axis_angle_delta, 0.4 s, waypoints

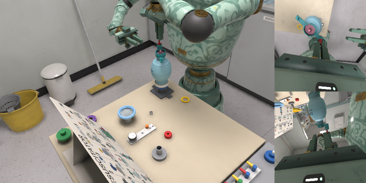R 335 -113 211, 0 100 -2, -100 0 1, 22. L 300 7 268, 0 0 -100, -9 -100 0, 5. Base. Camera 881 707 712, -41 -66 -63, -80 59 -10

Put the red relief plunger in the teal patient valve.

right position: 0.0 0.0 0.0
left position: 0.1 0.0 -1.9; rotation: 0.98 0.19 0.00 0.1; gripper: 2.0
base: 0.0 0.0 0.0
